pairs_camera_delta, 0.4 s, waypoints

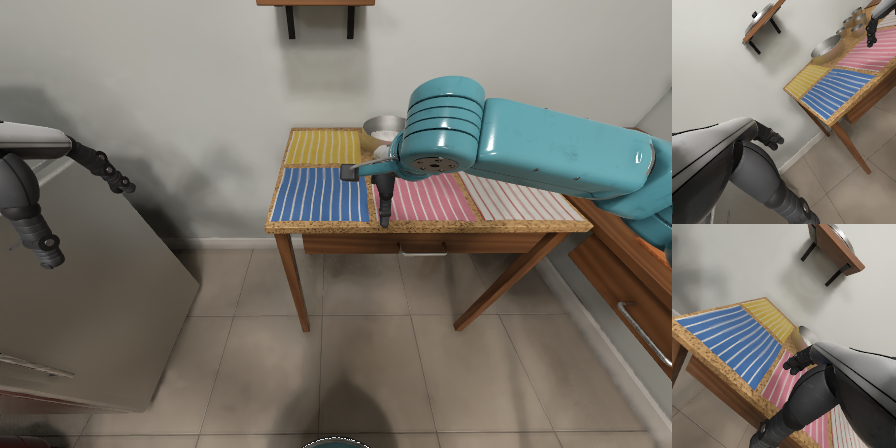R 84 -49 441, 0 63 78, 0 -78 63, 96, tips 15 -9 124, 21 102 125, 4 104 125. L -288 -10 277, 0 68 73, 0 73 -68, 96, tips 15 12 123, 21 -106 124, 4 -106 125. Base. Head 0 47. Camera 1203, 0 -68 -73

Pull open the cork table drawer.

R: position x=+35 y=+36 z=+16 rotation rx=+9.4 ry=+0.0 rz=+0.0 grip=-15 thumb thumb_x=+0 thumb_y=+10 thumb_z=+0 index index_x=+0 index_y=-9 index_z=+0 middle middle_x=+0 middle_y=-8 middle_z=+0 | L: position x=+0 y=+0 z=+0 | base forward=+0 left=+0 turn_left=+0.0 | head pan=+0.0 tilt=+0.2
